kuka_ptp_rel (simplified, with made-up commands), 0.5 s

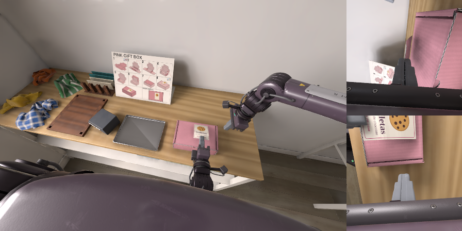R joints 95 47 -109 100 -65 8 51, 482 -184 1008, -1 19 -98, 100 3 0, 0. L joints -3 -2 -77 88 79 -9 -89, 406 -71 982, 98 4 -21, -21 -1 -98, 0. Torso joints 855. Base. Head 12 55. Camera 124 10 1555, 56 12 -82, 21 -98 0

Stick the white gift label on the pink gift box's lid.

R: PTP_REL {A1 -1.10, A2 -15.64, A3 0.36, A4 -6.50, A5 -1.66, A6 -1.86, A7 9.23}
L: PTP_REL {A1 -4.26, A2 -2.27, A3 4.47, A4 -4.42, A5 -4.16, A6 5.75, A7 1.97}
L: GRIP(0.2)
